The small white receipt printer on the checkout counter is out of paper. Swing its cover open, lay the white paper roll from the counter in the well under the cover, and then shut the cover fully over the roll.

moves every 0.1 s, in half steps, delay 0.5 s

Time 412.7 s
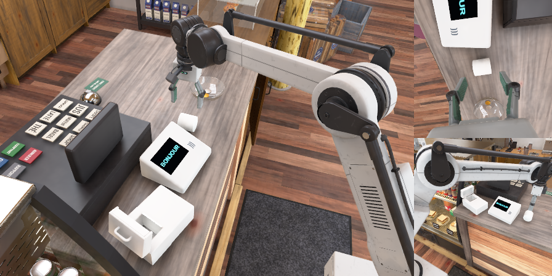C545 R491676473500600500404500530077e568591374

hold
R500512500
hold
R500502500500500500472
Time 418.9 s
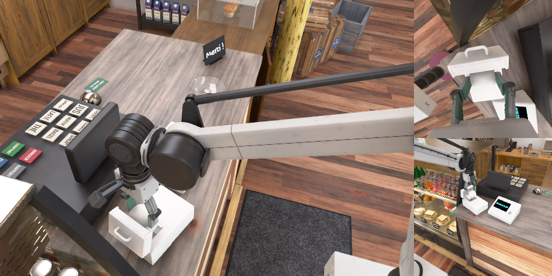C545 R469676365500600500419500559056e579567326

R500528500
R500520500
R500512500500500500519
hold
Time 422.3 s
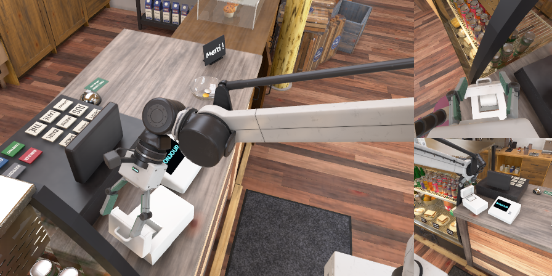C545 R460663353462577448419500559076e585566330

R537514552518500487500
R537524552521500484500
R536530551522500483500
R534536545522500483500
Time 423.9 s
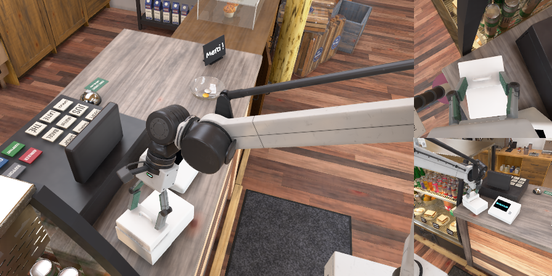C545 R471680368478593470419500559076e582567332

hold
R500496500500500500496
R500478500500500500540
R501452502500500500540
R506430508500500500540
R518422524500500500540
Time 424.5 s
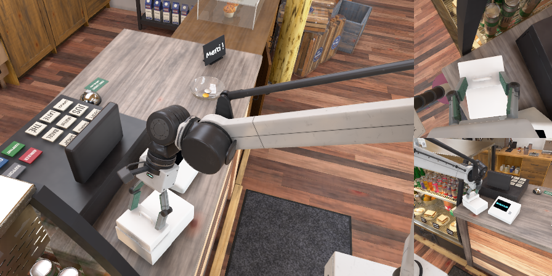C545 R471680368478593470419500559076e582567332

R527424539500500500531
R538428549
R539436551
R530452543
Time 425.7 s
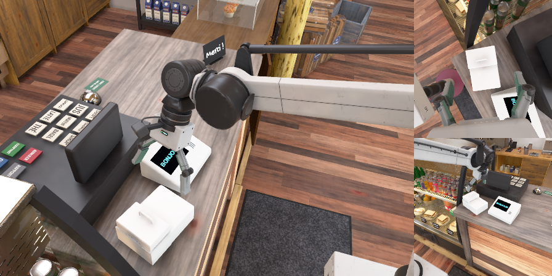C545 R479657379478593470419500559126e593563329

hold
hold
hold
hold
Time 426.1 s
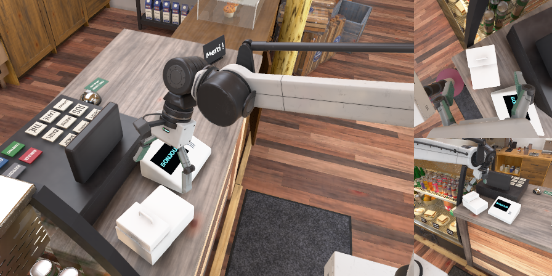C545 R480656380478593470419500559126e593563329

hold
hold
hold
hold
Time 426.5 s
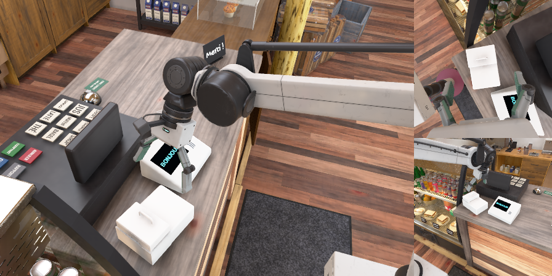C545 R480656380478593470419500559126e593563329

hold
hold
hold
hold
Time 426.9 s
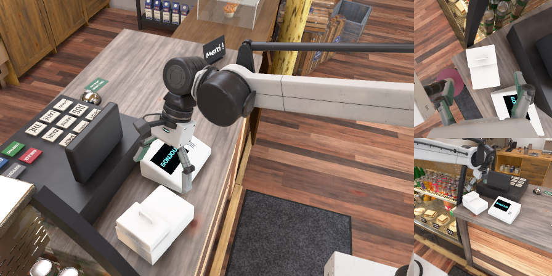C545 R480656380478593470419500559126e593563329

done
